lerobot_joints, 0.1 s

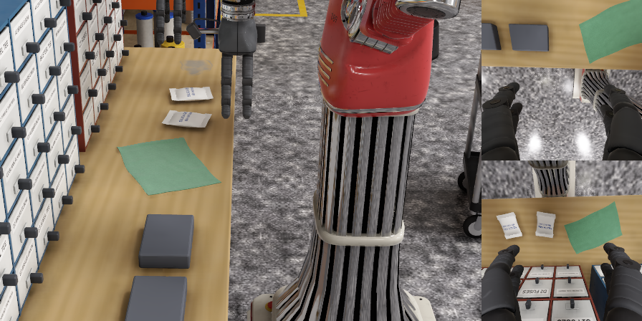R joints 112 4 -86 81 107 -98 -11, 465 74 1117, 0 0 -100, 0 100 0, 126, tips 18 -74 147, 18 74 147, -18 74 147, -18 -74 147. L joints 22 118 -6 125 -60 85 -62, 317 425 1104, 0 0 -100, 0 -100 0, 126, tips 18 74 147, 18 -74 147, -18 -74 147, -18 74 147. Torso joints 420. Camera 310 1792 1675, 0 -89 -46, -100 -1 2
{"right_j1.pos": 111.8, "right_j2.pos": 4.1, "right_j3.pos": -85.6, "right_j4.pos": 81.1, "right_j5.pos": 107.1, "right_j6.pos": -98.1, "right_j7.pos": -11.1, "right_grip.pos": 100, "right_thumb_x.pos": 18.4, "right_thumb_y.pos": -73.8, "right_thumb_z.pos": 146.7, "right_index_x.pos": 18.4, "right_index_y.pos": 73.6, "right_index_z.pos": 146.7, "right_middle_x.pos": -18.4, "right_middle_y.pos": 73.6, "right_middle_z.pos": 146.7, "right_ring_x.pos": -18.4, "right_ring_y.pos": -73.6, "right_ring_z.pos": 146.7, "left_j1.pos": 21.6, "left_j2.pos": 118.3, "left_j3.pos": -5.9, "left_j4.pos": 125.5, "left_j5.pos": -60.3, "left_j6.pos": 85.2, "left_j7.pos": -61.8, "left_grip.pos": 100, "left_thumb_x.pos": 18.4, "left_thumb_y.pos": 74.0, "left_thumb_z.pos": 146.6, "left_index_x.pos": 18.4, "left_index_y.pos": -74.1, "left_index_z.pos": 146.5, "left_middle_x.pos": -18.4, "left_middle_y.pos": -74.1, "left_middle_z.pos": 146.5, "left_ring_x.pos": -18.4, "left_ring_y.pos": 74.1, "left_ring_z.pos": 146.5, "t1.pos": 419.6}

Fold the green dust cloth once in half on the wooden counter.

{"right_j1.pos": 111.8, "right_j2.pos": 4.1, "right_j3.pos": -85.6, "right_j4.pos": 81.1, "right_j5.pos": 107.1, "right_j6.pos": -98.1, "right_j7.pos": -11.0, "right_grip.pos": 100, "right_thumb_x.pos": 18.4, "right_thumb_y.pos": -73.8, "right_thumb_z.pos": 146.7, "right_index_x.pos": 18.4, "right_index_y.pos": 73.6, "right_index_z.pos": 146.7, "right_middle_x.pos": -18.4, "right_middle_y.pos": 73.6, "right_middle_z.pos": 146.7, "right_ring_x.pos": -18.4, "right_ring_y.pos": -73.6, "right_ring_z.pos": 146.7, "left_j1.pos": 21.7, "left_j2.pos": 118.3, "left_j3.pos": -6.0, "left_j4.pos": 125.5, "left_j5.pos": -60.3, "left_j6.pos": 85.2, "left_j7.pos": -61.8, "left_grip.pos": 100, "left_thumb_x.pos": 18.4, "left_thumb_y.pos": 74.0, "left_thumb_z.pos": 146.6, "left_index_x.pos": 18.4, "left_index_y.pos": -74.1, "left_index_z.pos": 146.5, "left_middle_x.pos": -18.4, "left_middle_y.pos": -74.1, "left_middle_z.pos": 146.5, "left_ring_x.pos": -18.4, "left_ring_y.pos": 74.1, "left_ring_z.pos": 146.5, "t1.pos": 419.6}
